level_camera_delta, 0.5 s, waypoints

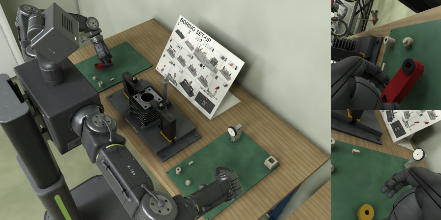R 196 1096 585, 0 100 0, 13 0 99, 44, tips 12 11 104, 20 68 106, 5 68 105, -8 33 55, -18 33 50. L -287 1126 1273, 36 93 8, -22 0 98, 23, tips 13 -21 104, 20 -56 105, 5 -56 105, -8 -34 51, -18 -33 46. Base. Camera 1162, 0 76 65, 100 0 0

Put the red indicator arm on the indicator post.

R500500500500500500501t500500500i500500500m500500500l500500500 L500482500500500500485t501483495i499509498m500508498r500499497l500499498 B500500500
